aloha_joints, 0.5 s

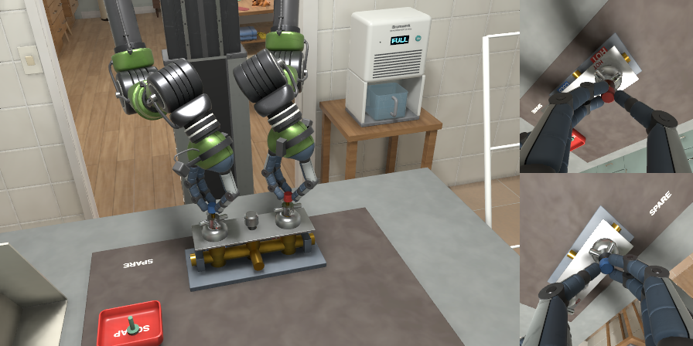R joints -13 17 100 18 -85 152, 577 -75 172, -5 -5 -100, -71 -70 7, 9, tips 0 -15 144, 12 11 146, -12 10 146. L joints -22 20 95 -33 -97 -123, 577 74 172, -5 -5 -100, 71 70 -7, 9, tips 0 18 144, 12 -6 145, -12 -10 145. Torso joints 790. Base. Camera 1346 -131 693, -84 17 -51, 22 98 -4
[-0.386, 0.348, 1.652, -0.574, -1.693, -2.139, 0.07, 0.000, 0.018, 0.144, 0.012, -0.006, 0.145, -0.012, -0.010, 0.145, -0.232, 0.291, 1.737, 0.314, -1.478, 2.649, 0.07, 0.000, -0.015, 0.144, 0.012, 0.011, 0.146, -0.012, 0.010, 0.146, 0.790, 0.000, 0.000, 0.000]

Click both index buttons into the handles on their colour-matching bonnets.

[-0.389, 0.337, 1.655, -0.574, -1.686, -2.130, 0.00, 0.000, 0.009, 0.140, 0.012, 0.001, 0.142, -0.012, 0.000, 0.142, -0.230, 0.283, 1.731, 0.316, -1.463, 2.643, 0.00, 0.000, -0.002, 0.139, 0.012, 0.001, 0.141, -0.012, 0.000, 0.142, 0.790, 0.000, 0.000, 0.000]
